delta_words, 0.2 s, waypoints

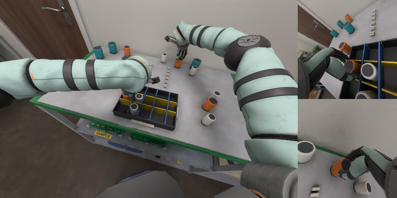R 229 344 602, 0 100 0, 70 0 71, 38, tips 13 14 105, 18 65 105, 3 65 105. L -66 339 285, 0 100 0, 55 0 -84, 43, tips 12 -11 105, 18 -66 105, 3 -66 105. Base. Head -17 38. Camera 414, 6 79 60, 100 -8 0

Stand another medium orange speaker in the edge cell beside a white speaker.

R up 1 close 15t501513498i500491499m500494499 L right 1 up 9 open 10t500505500i500495500m500495500 B500500500
